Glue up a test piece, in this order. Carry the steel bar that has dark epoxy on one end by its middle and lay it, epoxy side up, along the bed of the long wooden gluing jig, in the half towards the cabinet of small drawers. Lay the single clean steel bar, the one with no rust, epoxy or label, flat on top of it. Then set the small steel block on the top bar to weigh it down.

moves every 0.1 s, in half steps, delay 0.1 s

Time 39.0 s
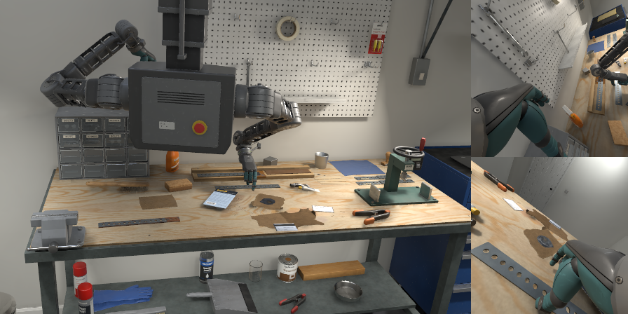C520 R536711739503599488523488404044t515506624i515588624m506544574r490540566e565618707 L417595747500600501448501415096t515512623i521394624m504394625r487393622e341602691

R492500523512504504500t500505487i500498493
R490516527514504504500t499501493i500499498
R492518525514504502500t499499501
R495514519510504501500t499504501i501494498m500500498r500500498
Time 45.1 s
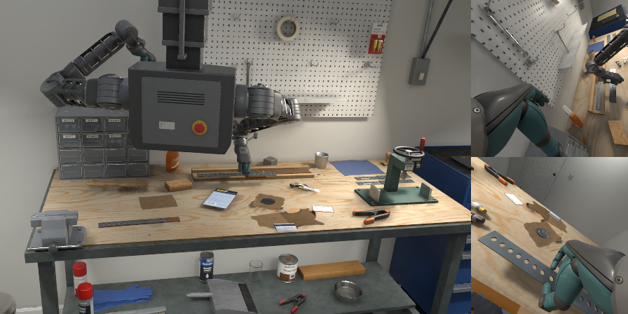C520 R527704750500600503520503402018t517523607i517568608m506545563r490542557e563615709 L417595747500600500448501415096t515512623i521394624m504394625r487393622e341602691

R434506563514496504500
R447514555512498502500
R466522537
R483524522
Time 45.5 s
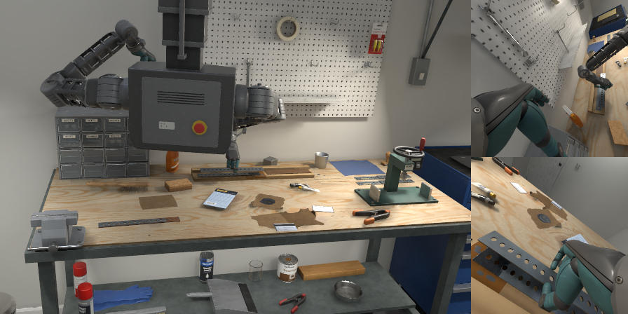C520 R514705763497599512522512403018t517523607i517568608m506545562r490542557e548616714 L417595747500600500448501415096t515512623i521394624m504394625r487393622e341602691

R495516509
hold
hold
hold
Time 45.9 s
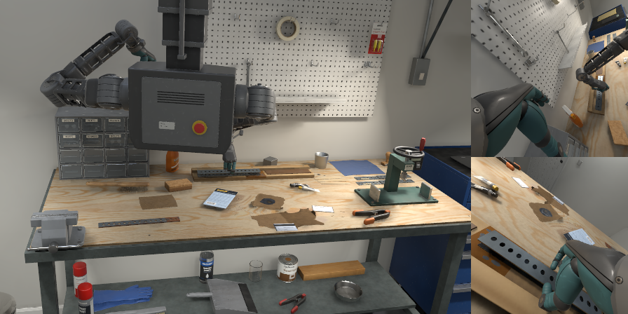C520 R512708766497599513522513403018t517523607i517568608m506545562r490542557e542619715 L417595747500600500448501415096t515512623i521394624m504394625r487393622e341602691

R500506500
R500512502502500502500
R500512500
R500508500t500509496i502490496r500501499
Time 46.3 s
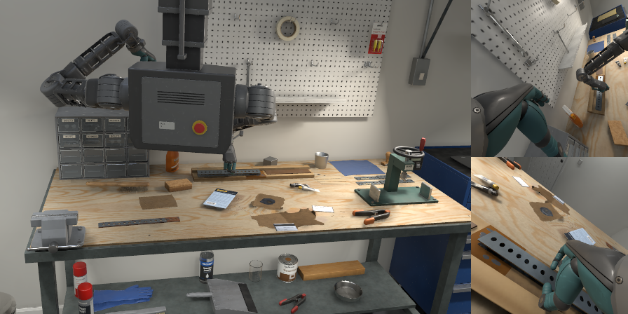C520 R512710766497599514522514403018t517523607i517568608m506545562r490542557e542619715 L417595747500600500448501415096t515512623i521394624m504394625r487393622e341602691

R500504502t500503499i501497499r500500499
R500502502t500499500i500501500r500499500
Rt499496500i499503500r500499501
Rt499494500i499506500r500500501
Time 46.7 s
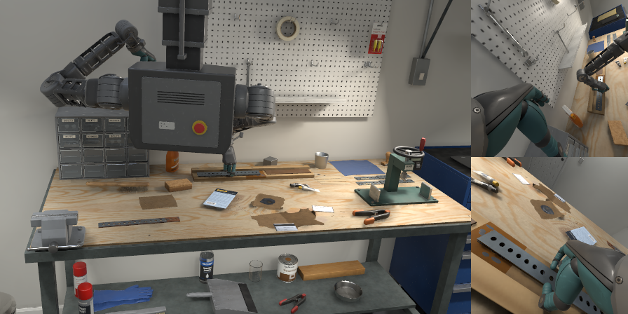C520 R512711767496599514522514403017t517524607i517568608m506545562r490543556e541620714 L417595747500600500448501415096t515512623i521394624m504394625r487393622e341602691

Ri499506500m500499505r500499504
Rt500498500m500499506r500499505
Rm500500506r500498506
Rm500500506r500499506
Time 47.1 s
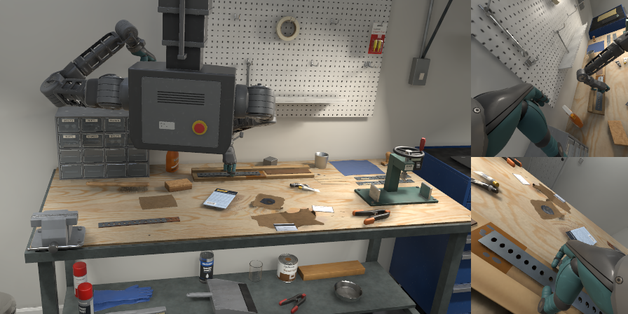C520 R512711767496599514522514404026t516518607i516575608m506544566r490541560e541620714 L417595747500600501448501415096t515512623i521394624m504394625r487393622e341602691

Rt500500499m500500506
hold
Rr500500501
hold
